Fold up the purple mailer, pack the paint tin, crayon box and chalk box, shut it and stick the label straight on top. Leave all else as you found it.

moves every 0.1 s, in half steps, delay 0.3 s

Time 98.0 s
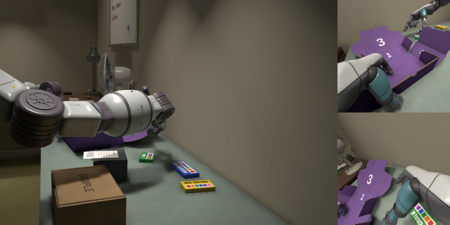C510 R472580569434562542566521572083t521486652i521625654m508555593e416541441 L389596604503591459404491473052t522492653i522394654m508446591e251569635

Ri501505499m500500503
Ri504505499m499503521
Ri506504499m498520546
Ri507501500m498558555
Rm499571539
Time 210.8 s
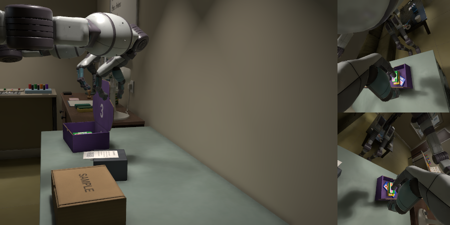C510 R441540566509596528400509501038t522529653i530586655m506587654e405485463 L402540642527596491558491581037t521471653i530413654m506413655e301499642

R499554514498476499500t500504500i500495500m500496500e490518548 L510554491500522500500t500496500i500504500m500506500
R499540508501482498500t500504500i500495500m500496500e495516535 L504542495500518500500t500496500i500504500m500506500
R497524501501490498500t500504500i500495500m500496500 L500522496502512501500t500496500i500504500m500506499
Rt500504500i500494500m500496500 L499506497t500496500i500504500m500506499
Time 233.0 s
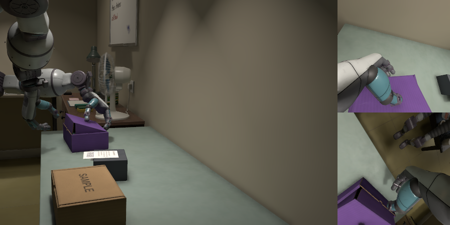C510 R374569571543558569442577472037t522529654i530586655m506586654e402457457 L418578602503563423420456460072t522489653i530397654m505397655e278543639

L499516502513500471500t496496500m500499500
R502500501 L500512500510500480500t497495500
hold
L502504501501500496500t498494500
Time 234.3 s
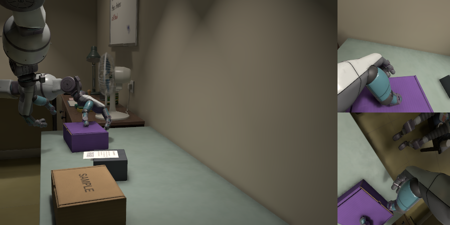C510 R373567570543558569442576472045t521520655i528599658m506572644e402457456 L418580603518569430412479457070t521488653i530397654m505397655e270547639

Rt500493498m500499489
hold
Lt499495500
hold
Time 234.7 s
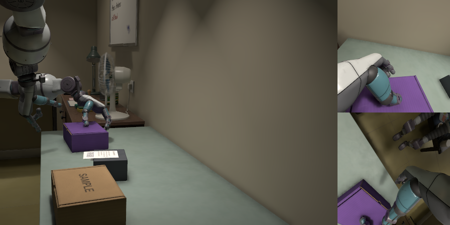C510 R373567570543558569442576472082t521488652i522625654m508556597e402457456 L418580603518569430412479457070t521487653i530397654m505397655e270547639

Lt499496500
R505502493501502498500t500508502i499497501 L500496504t500496500i500503500m501503500
R513502471501508496500t500511502i499493501 L498478510t500494500i500507500m501506500
R524504445503512493500t500514501i499491500 L492452521503502499500t500492500i500510500m500510500
R533506421504518489500t500512500i500491499 L480430535503502497500t500491500i500511500m500511500
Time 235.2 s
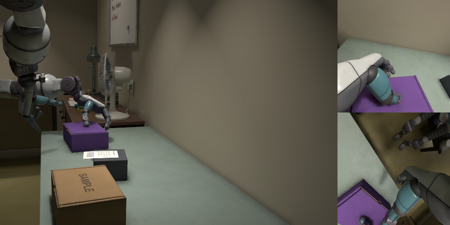C510 R373567570544558569442577472084t521486652i522626654m508554593e402457455 L418580603518569429412478457069t521486653i530397654m505397655e270547639

R541508406503522486500t500510500e500518412 L474426539505506493500t500490500i500511500m500511500e473462530
R542508403504524484500t500510500i500495499 L476442534511516489500t500490500i500511500m500511500
R544508403506524485500t500510500i500493500e494556388 L484464524515524489500t500490500i500511500m500511500e494484510
R544510403506524485500t500511500i500490500e489568380 L492482514516528491500t500490500i500511500m500511500e507488505
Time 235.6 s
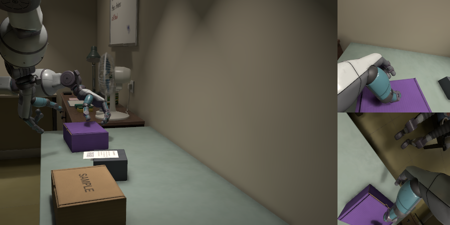C510 R380568556554553565445581480061t521502653i521613655m508554593e402460440 L415570608518570431412481458048t521477653i530408654m506408655e266541644

R547510400504524484500t500510500i500489500e481554390 L496490505518530492500t500489500i500511500m500511500e514486503
R547508402504524484500t500510500i500489500e471560388 L497492503518530492500t500489500i500505500m500506500e514488501
R542508403506524485500t500509500i500489500e464562387 L494494504518530492500t500496500i500505500m500505500e514490501
R544508403506524485500t500509500i501489500 L493492506518530492500t500496500i500503500
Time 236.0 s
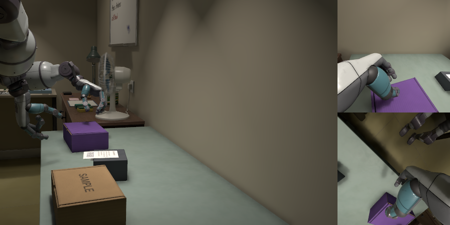C510 R390569535570544556451587492045t521514653i521604654m508554593e400471416 L411562613512576436404492472023t521465654i530422655m506422655e266538646

R546508404504524484500t500509500i501488500e454544403 L495490507517530489500t500497498i500504499m500503499
R548510405504524484500t500508500i500495500e446554402 L495492507517528489500t500499500i500501500m500501500
R552520415507526483500t500503500i500496500e454546424 L495494507518528492500t500499500
R564536441507526483500t500499500i500501500 L494492504518530492500
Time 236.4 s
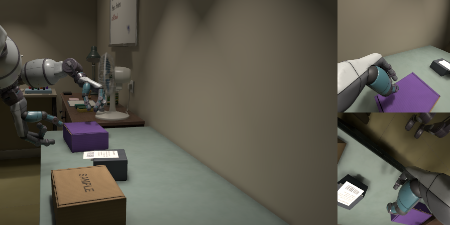C510 R401570514583534545461592504027t521525653i522591655m508554593e391482392 L410561614504584446400501494009t521457654i530428655m506428655e269536646

R569548471504524484500t501503499i501494499m500500499 L494492504518530492500
R563550497502520488500t500501500i500499500m501500500 L495496507518528492500
R544538508504514491500t500502500m501500500 L495494507518528492500
R520518510t501508499i501494499m500500498 L493492506516530491500
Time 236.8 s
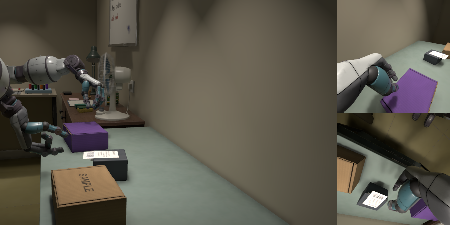C510 R414575498593522529473595514021t521529653i522587655m508554593e386491383 L408559616500591458402508516007t521456653i530428655m506428655e272533646

Rt500501500i500499500m499500500 L490492503518530492500
Rt500505499i500496499m499500499 L490492503519530490500
Rt499497501i499503501m500500502 L492492503519528490500
Rm500500501 L493494506518528492500
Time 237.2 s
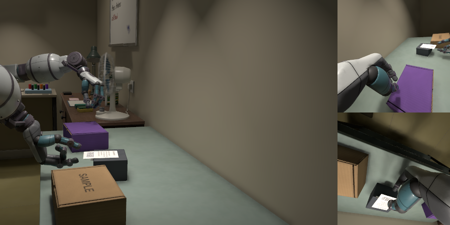C510 R422581498596516522480596518013t522534653i523582654m509554592e388494388 L407559618498595470408510538007t521455653i530428655m506428655e275532646

L493494506518530492500
L492494503518530492500
L492492503516528491500
L492492503516528491500
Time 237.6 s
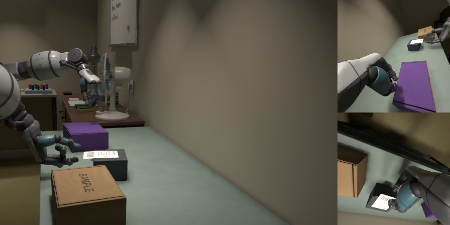C510 R422581498596516522480596518016t521533654i523584655m508554593e388494388 L405557619501599485419509558007t521455653i530428655m506428655e277529646

L494494504516526493500e507484505
L494496504515522495500
L497498503510514495500
L497498501
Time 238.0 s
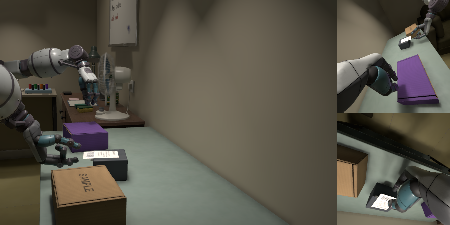C510 R421581498596516522480596518016t521532654i523584655m508554593e388494388 L404556621505600497434506575007t521455653i530428655m506428655e278527647

L498500499500502500500
hold
hold
R516500502t500505500i500497500
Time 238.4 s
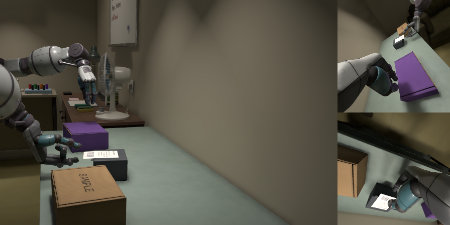C510 R422581498596516522480596518016t521532654i523584655m508554593e388495388 L403555621508600502441503581007t521455653i530428655m506428655e278526647

R530500505t500507500i501495500
R533500509i501495500
R529500507t500506500i501495500e506490511
R518500503t500506500i500495500
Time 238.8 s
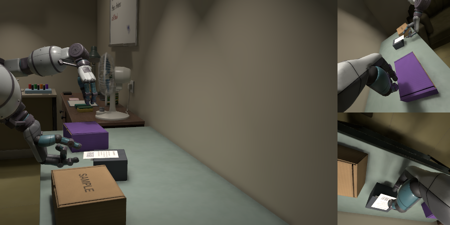C510 R424581499596516522480596518014t521534654i523583655m508554593e389494388 L403555621508600502441503581007t521455653i530428655m506428655e278526647

Rt500506500i500495500
Rt500506499i500495500
Rt500506499i501495500
Rt500505500i501495500
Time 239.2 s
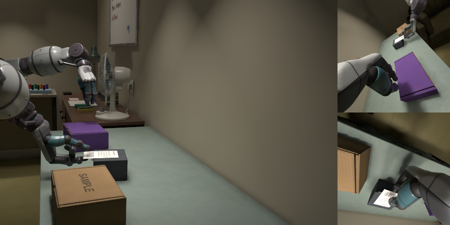C510 R429581500596516522480596518003t521542654i524577655m508554593e389493389 L403555621508600502441503581007t521455653i530428655m506428655e278526647

Ri501494500
Rt500504500i501495500
Rt500501500i500495500
Rt500504498i500496498m500500499
